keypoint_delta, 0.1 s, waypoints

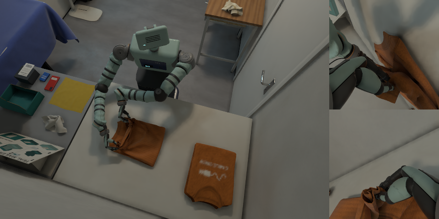R -300 1248 298, 90 28 -34, -42 27 -87, 0, tips 12 30 105, 18 42 106, 3 42 106. L -240 1248 488, 71 37 -60, 69 -20 69, 2, tips 13 -27 105, 18 -41 105, 1 -41 106. Base. Camera 1315, 1 91 42, 100 -1 0

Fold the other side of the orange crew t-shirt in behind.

R491508500502498504503499504t503525489i498483492m501491495 L492509504497501496503499502t502473489i497516492m502509495 B500500500
